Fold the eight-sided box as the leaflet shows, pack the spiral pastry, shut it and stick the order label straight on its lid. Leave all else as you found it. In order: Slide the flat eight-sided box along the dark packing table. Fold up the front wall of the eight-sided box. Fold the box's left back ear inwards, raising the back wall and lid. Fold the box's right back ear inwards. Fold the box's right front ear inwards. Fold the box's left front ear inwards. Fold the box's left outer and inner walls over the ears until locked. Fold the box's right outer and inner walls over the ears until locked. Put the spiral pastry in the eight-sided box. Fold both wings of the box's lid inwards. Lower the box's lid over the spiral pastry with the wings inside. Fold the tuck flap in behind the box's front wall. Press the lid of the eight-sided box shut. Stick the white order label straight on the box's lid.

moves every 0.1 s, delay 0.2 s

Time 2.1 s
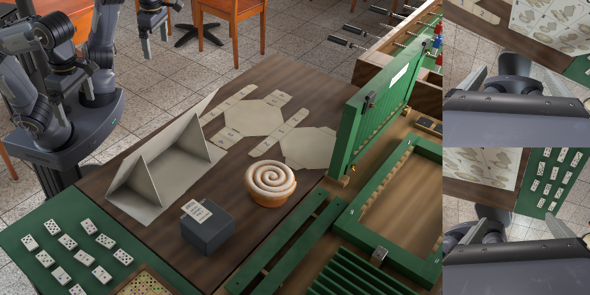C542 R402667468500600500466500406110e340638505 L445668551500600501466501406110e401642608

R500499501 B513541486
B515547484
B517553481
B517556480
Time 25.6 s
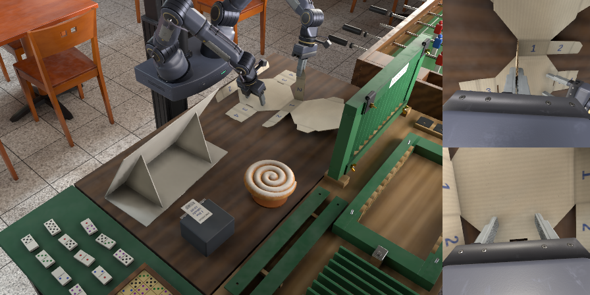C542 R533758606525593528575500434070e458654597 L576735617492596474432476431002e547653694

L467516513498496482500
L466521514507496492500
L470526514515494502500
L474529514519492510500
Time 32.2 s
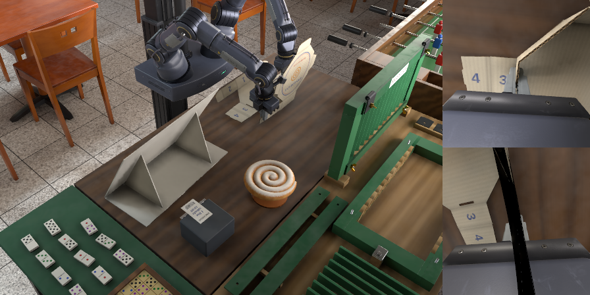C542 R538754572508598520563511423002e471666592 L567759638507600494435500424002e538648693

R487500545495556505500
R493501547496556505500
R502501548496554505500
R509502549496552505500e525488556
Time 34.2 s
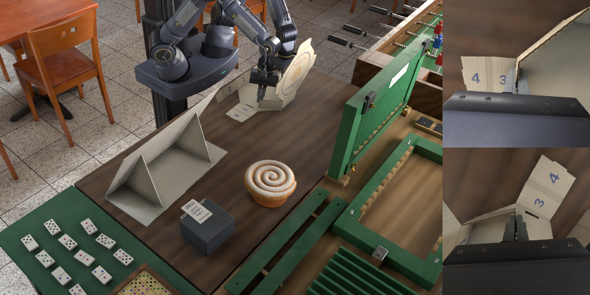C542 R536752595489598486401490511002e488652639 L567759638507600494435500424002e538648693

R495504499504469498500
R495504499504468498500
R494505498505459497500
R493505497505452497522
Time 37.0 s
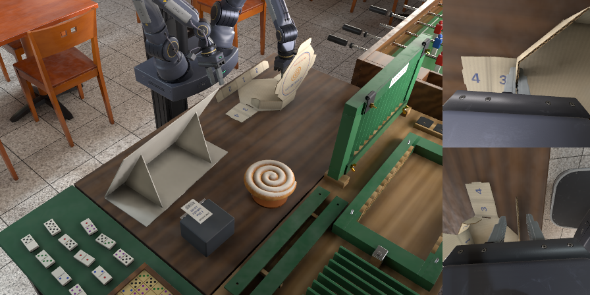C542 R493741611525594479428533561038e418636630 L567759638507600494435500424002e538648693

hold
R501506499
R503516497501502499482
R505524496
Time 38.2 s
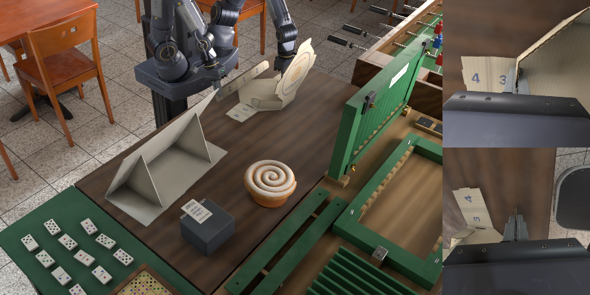C542 R495755608525594478430533563002e444634641 L567759638507600494435500424002e538648693

R514502491494470508500
R517501491493463509500
R522501491492454511500
R526500492491446513500
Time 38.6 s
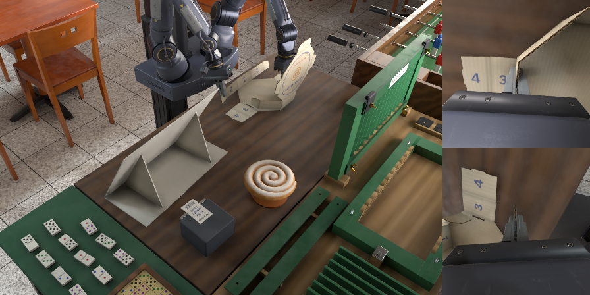C542 R499753605523595480411529535002e443634635 L567759638507600494435500424002e538648693

R528501494490443512500
R528501498489443511500
R527501502489443509500
R529499506489446507500
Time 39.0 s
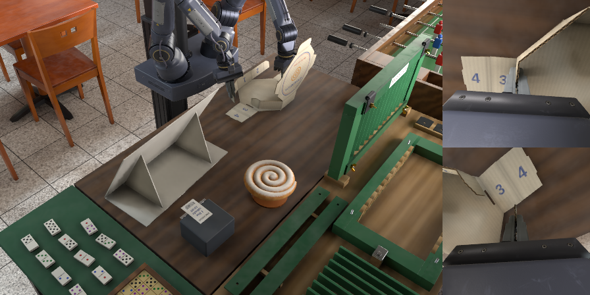C542 R510751602518597485411509455002e447637626 L567759638507600494435500424002e538648693

R534498509490450507500
R540497515492462505500
R544497520494477503500
R540498525
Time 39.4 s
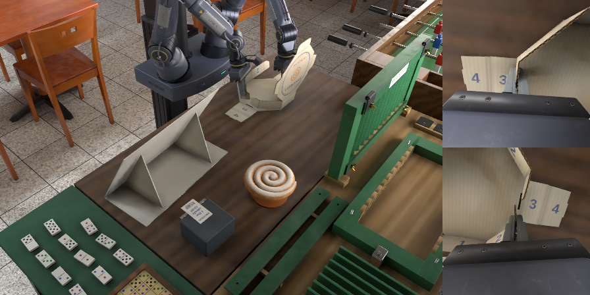C542 R522750604517597486465492407002e453640620 L567759638507600494434500425002e538648693

R531499525498500499500
R518499517497497499500
R504499503495487501500
R492500491494480502500
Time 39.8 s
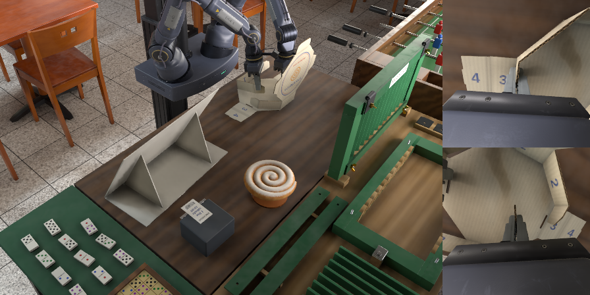C542 R537749614517598486477490403002e465643622 L567759638507600494434500425002e538648693

R483500484493478502500
R476502483493479502500
R471504485494482503500
R471505489494483503500
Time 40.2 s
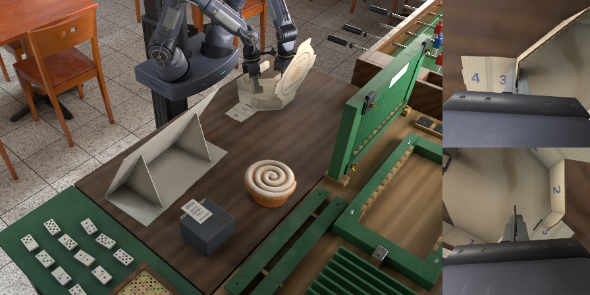C542 R533749611519597486504485401002e463643620 L567759638507600494435500424002e538648693

R475505495494483503500
R484504498496493502500
R494503498499508500500
R499502497501521498500
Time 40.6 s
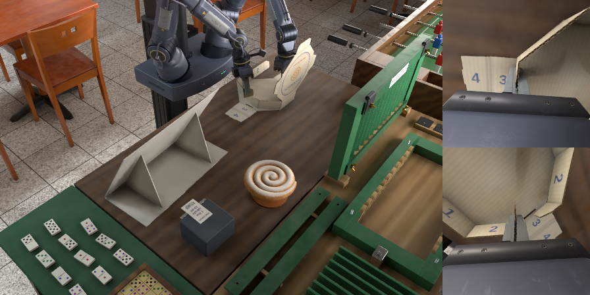C542 R523750607519597486529481406002e454641617 L567759638507600494434500425002e538648693

R499501496503527496500
R499501495503530495500
R499501495503530495500
R498501494505537494500
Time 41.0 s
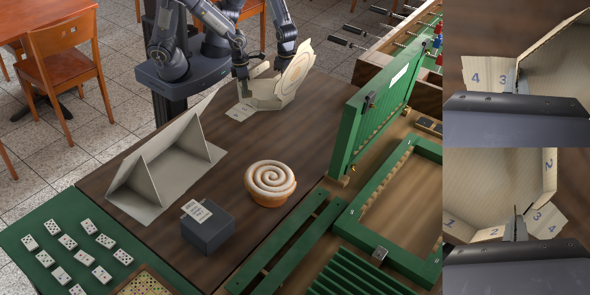C542 R523750606518597486505485401002e454641618 L567759638507600494434500425002e538648693

R496501492507548492522
R497501493505541492500
R498500496501521495500
R499500498499506498500
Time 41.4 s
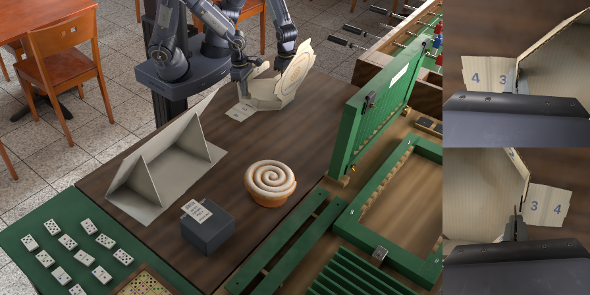C542 R522750604517598486446497416002e455640620 L567759638507600494434500425002e538648693

hold
R500499500
hold
R498490502
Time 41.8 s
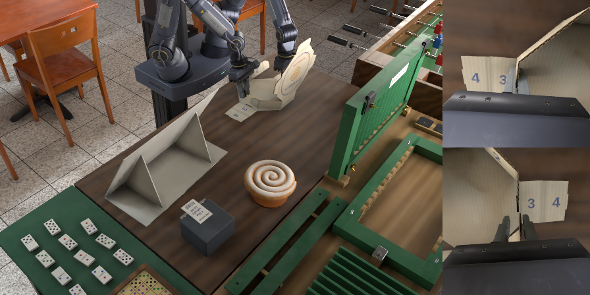C542 R521751603518597484438499422024e455640622 L567759638507600494434500425002e538648693

R495475504500500499540
R495468505499491502540
R498472503498478506540
R502482500498465510540
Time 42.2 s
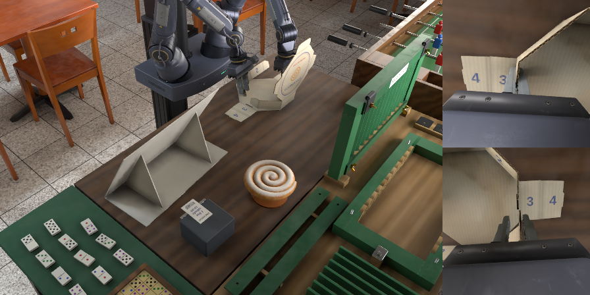C542 R521746604518597484438499422024e451638623 L567759638507600494434500425002e538648693

R504491498499457511540
R505497498499453511540
R505499498500451510532
R505500498501452509500
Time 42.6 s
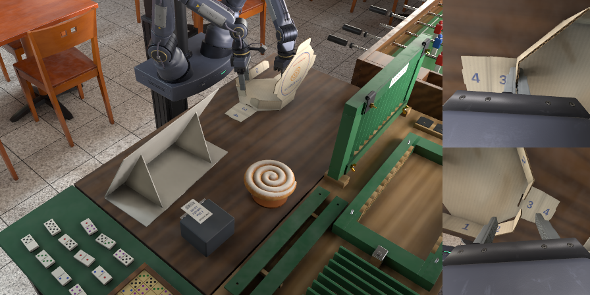C542 R521737604512599490487492401080e447639620 L567759638507600494434500425002e538648693

R505501498502451508500
R505502498502455507500
R504502498502463505500
R502501499502476503500
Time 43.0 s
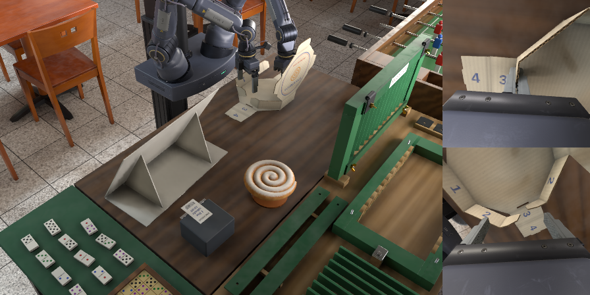C542 R523738603504600497554496416104e452642614 L567759638507600494434500425002e538648693

hold
R500500501
hold
R500500500499500500505
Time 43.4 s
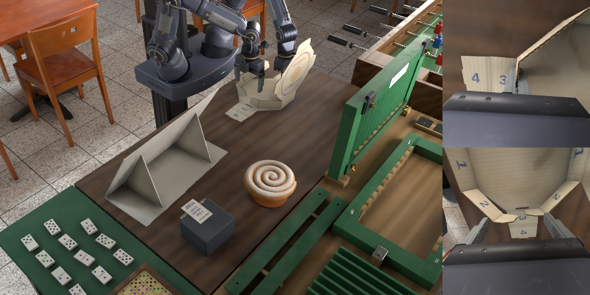C542 R524738602500600500576500435104e455645610 L567759638507600494434500425002e538648693

R500505500498500498500
R500512500496500496500
R502515498496500496500
R506514496
R507512494
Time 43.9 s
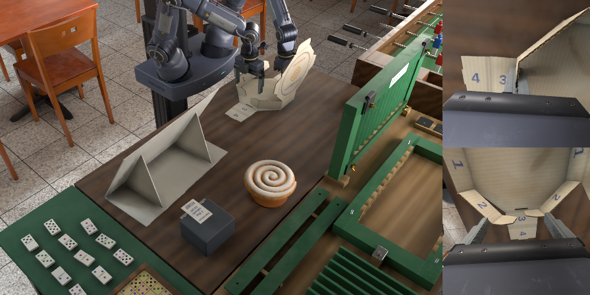C542 R525741602503600497576496435109e455644610 L567759638507600494434500425002e538648693

R507511494
R505508495
R503506498
R501504500
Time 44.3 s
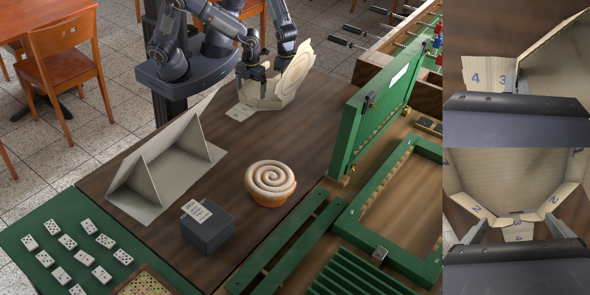C542 R527746600504600496576494435109e458646609 L567759638507600494434500425002e538648693

R501504501500501500500
R501506501
R501508502
R501509502
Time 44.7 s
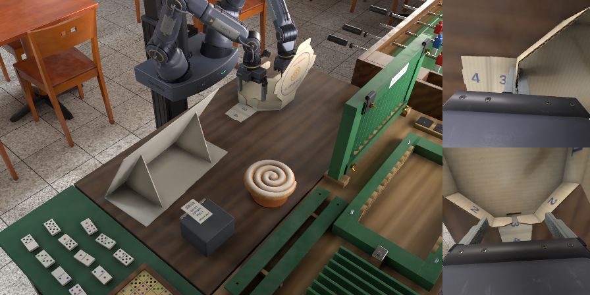C542 R528747599504600495575494435109e460647609 L567759638507600494434500425002e538648693

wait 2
L498505501500500500522
R500509502501500500492 L498503501
R500510503503500502500 L498502501
R499512504505500504500 L498499501500500500535
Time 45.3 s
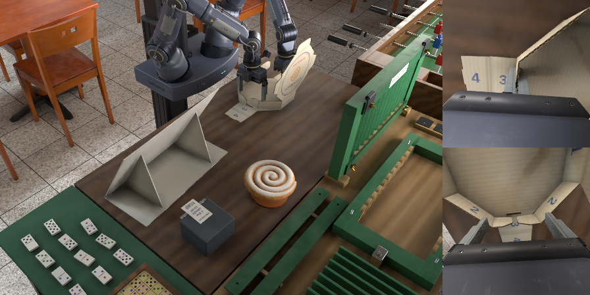C542 R528747599504600495575493434109e460647609 L567759638507600494434500425002e538648693

R499511504504500502500 L497484500
L496466502499498500500
L491457512499485502500
L486463522499471503500
